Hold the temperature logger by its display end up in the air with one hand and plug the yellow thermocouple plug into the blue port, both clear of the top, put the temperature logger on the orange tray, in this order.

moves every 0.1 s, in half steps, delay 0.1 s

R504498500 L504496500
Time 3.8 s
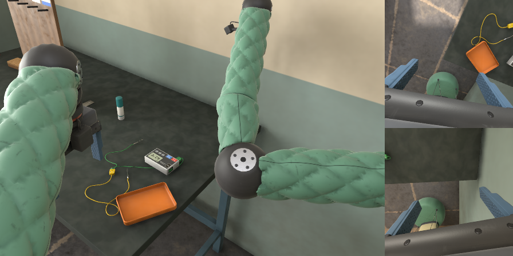C535 R549608477500600500544500590110e533604364 L448606358500600500544500590110e479568236

R502494500 L502492500
R502482502e500488504 L502480500e499492516
R502464502e500474504 L504464502e499478516
R504450500e500462506 L504448502e499468518
R506454500e500466506 L504452500e499470518
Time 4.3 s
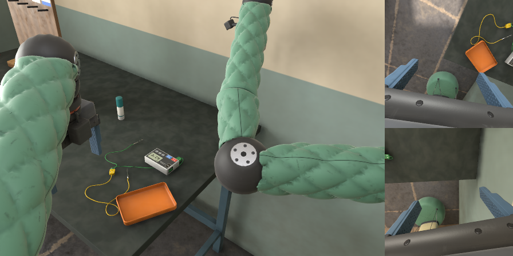C535 R549601477500600500544500590110e533598364 L448600358500600500544500590110e479562236

R504464502e502472506 L504462500e499476516
R502466502e502474504 L502466500e497476516
R502458502e502466504 L502460502e497470516
R504452500e500460504 L502450502e499462516
R504456500e500464504 L504454500e499466516
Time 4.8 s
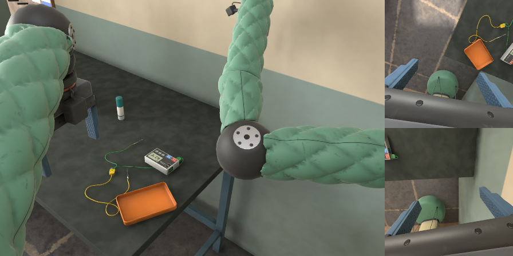C535 R549591477500600500544500590110e533588364 L448589358500600500544500590110e479552236

R504460500e500466504 L504456500e499470516
R504462502e502470504 L504462500e497474518
R502468502e502470502 L502466502e497474516
R502480502e502480502 L504480502e497484518
hold
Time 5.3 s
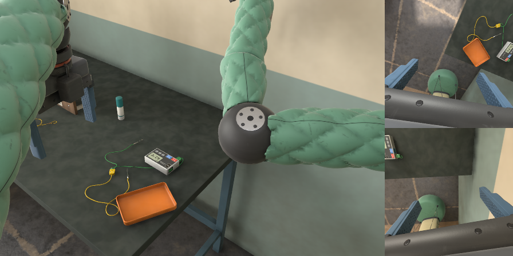C535 R549583477500600500544500590110e533579364 L448581358500600500544500590110e479543236

hold
hold
hold
hold
L504494500
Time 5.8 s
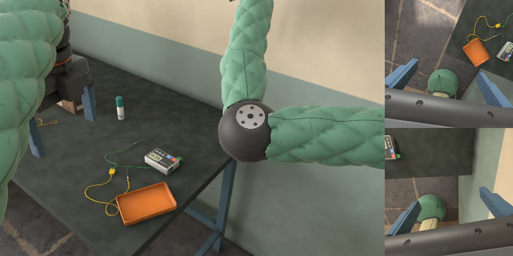C535 R549583477500600500544500590110e533579364 L448581358500600500544500590110e479543236

R502496504502500502500
R499494508504498504500e503512508
R495492514506496504500e505520516
R491490523508494505500e505520518
R488488529510492507500e508526524
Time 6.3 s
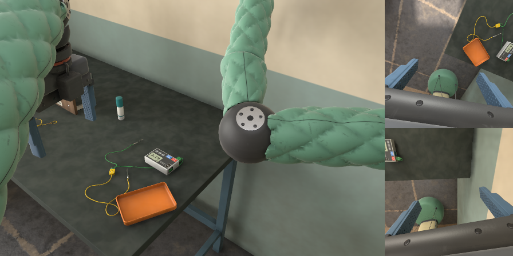C535 R547582480497600505542497591110e534581366 L448581358500600500544500590110e479543236

R486484531515492509500e508528524
R480482533517490509500e510534525
R474478536519486511500e512538529
R468474538521484513500e514540533
R464474538523482513500e516546533
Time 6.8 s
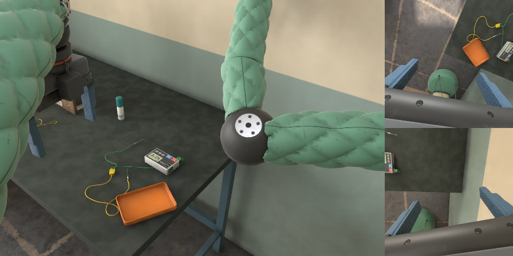C535 R540576490486597521532484594110e536589373 L448581358500600500544500590110e479542236

R458472537525480512500e518550535
R452470535527478512500e520550537
R444468532527474512500e525556539
R438470526527472512500e527556540
R429470519527468512500e531560542
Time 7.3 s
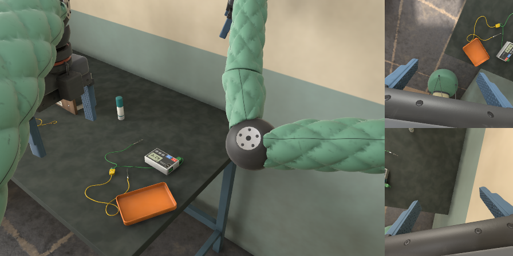C535 R524569498471588538513464593110e542602382 L448581358500600500544500590110e479543236

R420474509527464512500e535564540
R418482497527462510500e537564540
R411488486527460508500e541564539
R400494470524454506500e543564541
R391500453522450505500e545560539
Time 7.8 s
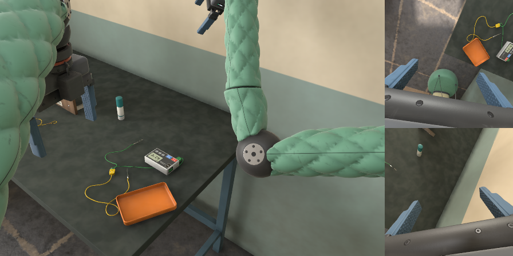C535 R500566494451576542483444581110e552618393 L448581358500600500544500590110e479543236

R385508433520448503500e542554537
R372514410520444499500e542546535
R366520386518440497500e536536532
R365526366516440493500e528522528
R375536358513442489500e520510527
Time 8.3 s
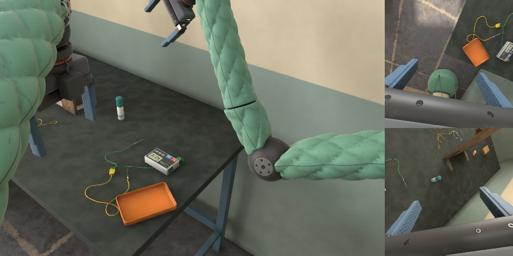C535 R466572467437573526445435552110e561628401 L448581358500600500544500590110e479543236

R384548353513442485500e516502525
R399562358509446481500e512494525
R418572375507454478500e508486528
R435580390504460474500e504478528
R450586409504464472500e502472528
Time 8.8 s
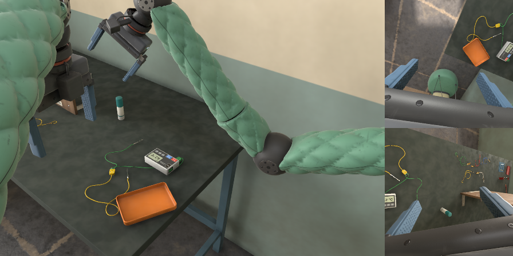C535 R443589436445583508419445521110e565627408 L448581358500600500544500590110e479543236

R465588428502470472500e498468528
R478590445502476470500e498468526
R489590461502480470500e498468524
R498586474502482472500e497466522
R507584484500486472500e499468520
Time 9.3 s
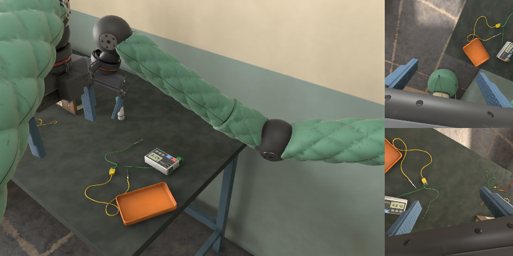C535 R437613422469595501405469501110e566621416 L448581358500600500544500590110e479543236

R514580495500490474500e495470516
R516572503500492476500e495472512
R518566507501494478500e493474508
R521558511499496480500e492476506
R519546511499496484500e492478503
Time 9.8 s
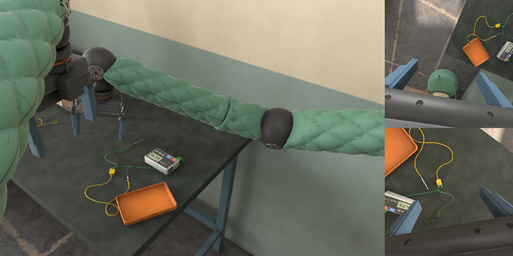C535 R441635423492600500401492494110e568616422 L448581358500600500544500590110e479543235

R519538513499498488500e490482501
R517530513499500490500e490482499
R515524511499500490500e488484493
R510514505e486484493
R508508501500500496500e485490487
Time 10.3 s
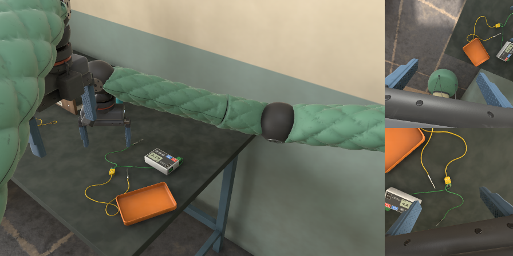C535 R444642426499600500400499493110e569614425 L448581358500600500544500590110e479543235

Re485490487
R502496500500500500500
hold
hold
hold
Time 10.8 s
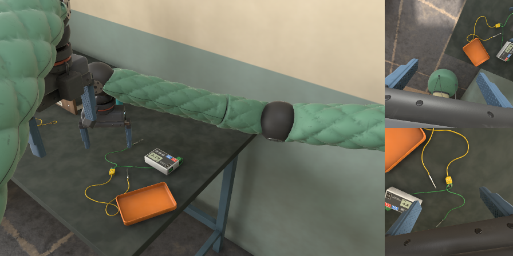C535 R444642426500600500400500493110e569614425 L448581358500600500544500590110e479543235

hold
R504496500
R506494500
hold
hold
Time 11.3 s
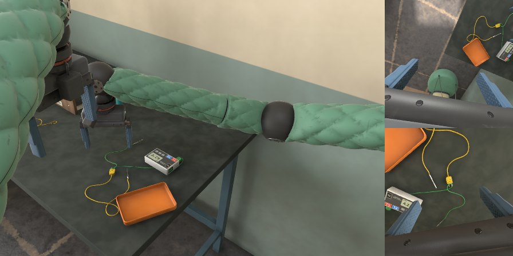C535 R445642426500600500400500493110e569614425 L448581358500600500544500590110e479543235

hold
R502502500500500500490 L497522516512500495489
R502508500500500500478 L490548535525498490476
R502514498 L487566545537496484500
R502514498500500500469 L485568549547496481478e492596495
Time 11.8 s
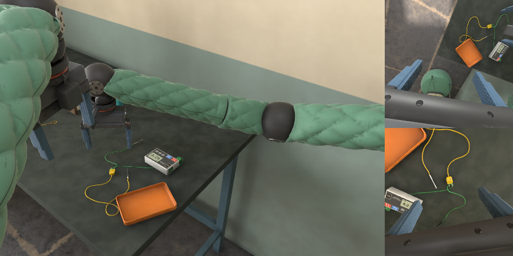C535 R445644426500600500400500493088e569614425 L446589364507599515542483589086e478552234

R504514498 L487566549555498478500e495606484
R504514500500500500488 L489562549559496478489
R504514500 L491556547559496476500
R502512500500500502488 L491552549559496476489
R504514500 L489554549560496474500
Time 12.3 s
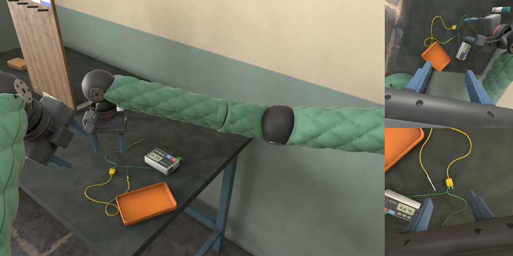C535 R445648426500600500400500493051e570617424 L443606376524576560531435569052e479580227

R504514500500500500490 L489552547561496476487e525640516
R502512502 L487552545561496476500e534642528
R502512500500500500494 L487550543561496476487e543648545
R504510500 L485556545559496476500e552652565
R504510500 L483558545555494476500
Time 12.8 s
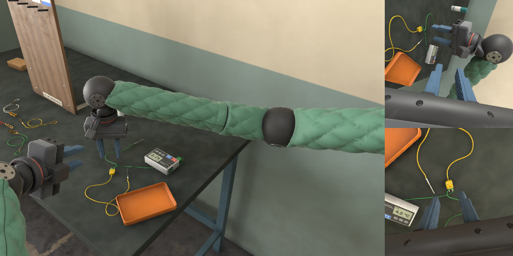C535 R445652426500600500400500493035e571618424 L438620388534529589512404526026e487616232

R502510500 L485556541545494481500
R502508500 L486558539537496486500
R504506500 L486554535524498492500
R504506500 L490546529512498495500
L495526518
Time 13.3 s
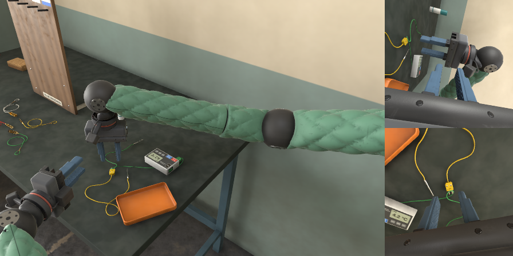C535 R445655426500600500400500493035e571619423 L433636397533500594500400500026e498636248

L500508506
hold
hold
R502498498
hold
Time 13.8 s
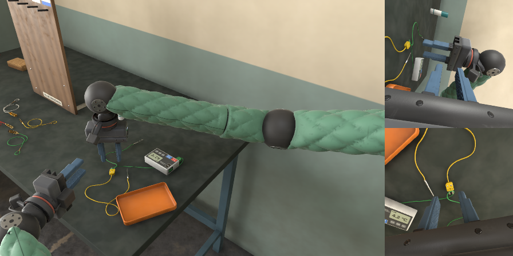C535 R445655426500600500400500493035e571619423 L433636398533500594500400500026e499637249

L502494500
R502498498
hold
R502498500
hold
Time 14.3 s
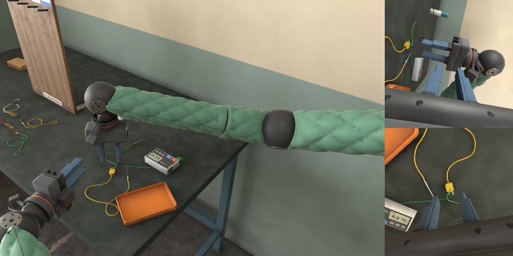C535 R444656426500600500400500493035e571619423 L433636398533500594500400500026e499637249

hold
R502514500500498500497
R500532500500498500494
R500542500
R500536500 L502496498
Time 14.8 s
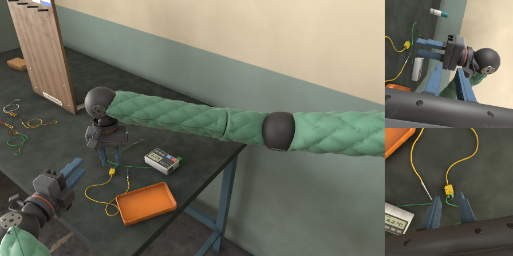C535 R444662426500600500400500492029e571621422 L433636398533500594500400500026e499637249

R502530500
R502520500
R502510500
hold
hold
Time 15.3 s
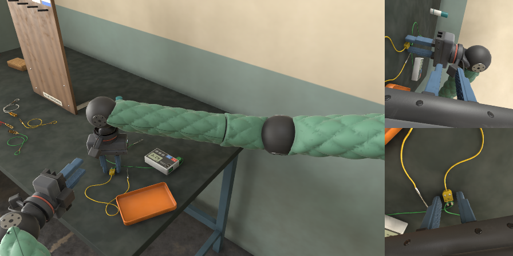C535 R444667426500600500400500492029e571623421 L433636398533500594500400500026e499637249

hold
hold
hold
R502494500
hold
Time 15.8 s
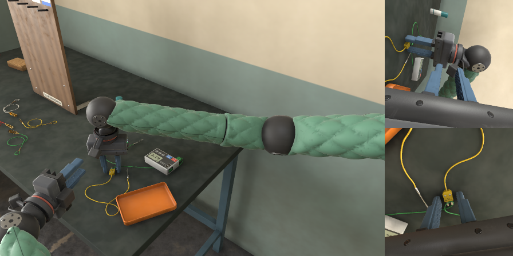C535 R444667426500600500400500492029e571623421 L433636398533500594500400500026e499637249

hold
R504496500
hold
hold
R502498498
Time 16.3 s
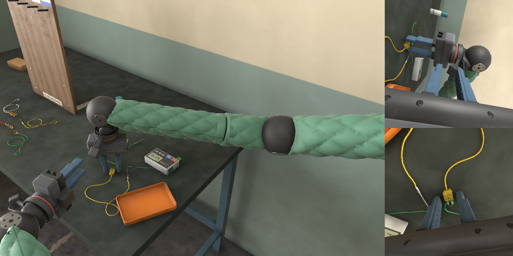C535 R444667426500600500400500492029e571623421 L433636398533500594500400500026e499637249

R504500498498502502471
hold
hold
R502496500
hold
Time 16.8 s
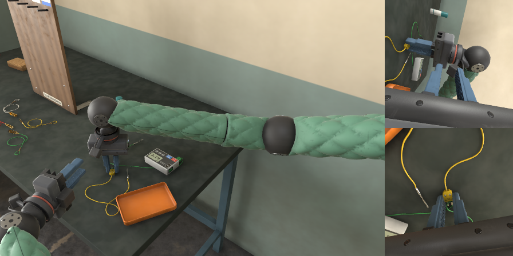C535 R444667426499600499400499493015e572623421 L433636398533500594500400500026e499637249

hold
R502496496
R503492482
R506488466
R507474453500506500500
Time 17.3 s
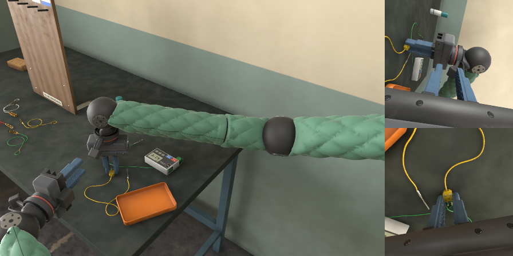C535 R444667423499600500400499493015e572624421 L433636398533500594500400500026e499637249

R505456450500516500500
R503444460500536500500
R500442472500556500500
R497444482500566498500
R495446484500568498500
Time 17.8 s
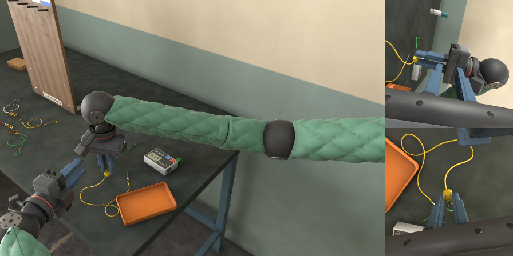C535 R444654414500600500405500530015e569625418 L433636398533500594500400500026e499637249

R493446486500568500500 L502496500
R491446489500566500500
R491448489500558500500
R491452489500548500500
R493458490500534500500
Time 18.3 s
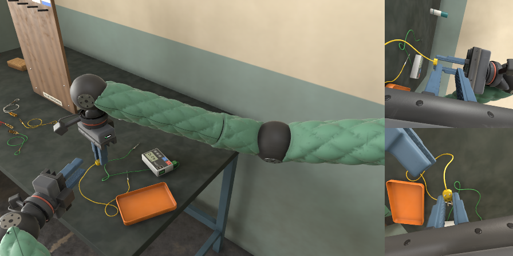C535 R442641411500600500434500575015e564622412 L433636398533500594500400500026e499637249

R493460490500522500500
R498472494
hold
hold
hold
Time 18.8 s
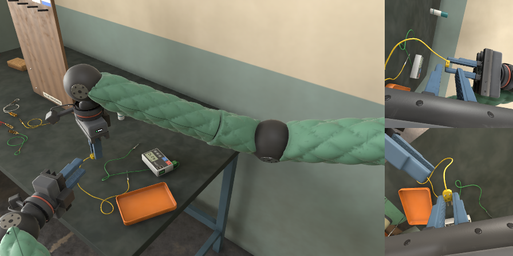C535 R440636409500600500442500581015e562620410 L433636398533500594500400500026e499637249

hold
L511498517500500502496e498490534
L518498533500500502494
L519498541
L516500537498500500500
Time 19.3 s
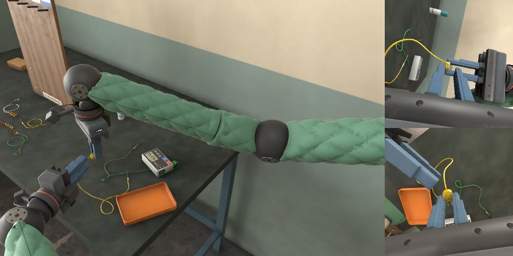C535 R440636409500600500442500581015e562620410 L435636403533500594500400500020e499636253

L514498531
R502496500 L511496521
L507496510
L504496504
hold
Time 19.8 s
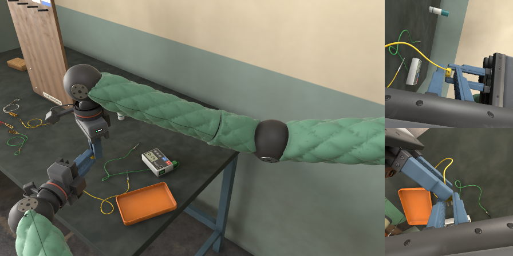C535 R440636409500600500442500581015e562620410 L437636408533500594500400500020e499636257

hold
hold
hold
L504496500
hold
